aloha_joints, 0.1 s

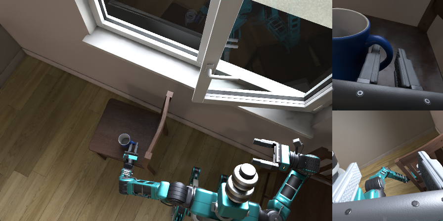R joints 87 24 -14 114 -71 76 38, 283 -37 1220, 1 99 -14, 91 -7 -41, 94. L joints 167 116 126 58 -108 -61 10, 313 570 511, 98 5 -20, 4 -100 -1, 27. Torso joints 8. Camera 0 280 2241, 33 8 -94, 25 -97 1
[2.914, 2.029, 2.205, 1.015, -1.883, -1.058, 0.167, 0.28, 1.510, 0.427, -0.249, 1.992, -1.232, 1.327, 0.669, 1.00, 0.008]

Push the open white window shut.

[2.903, 2.022, 2.206, 1.025, -1.876, -1.066, 0.162, 0.28, 1.510, 0.427, -0.249, 1.992, -1.232, 1.327, 0.669, 1.00, 0.008]
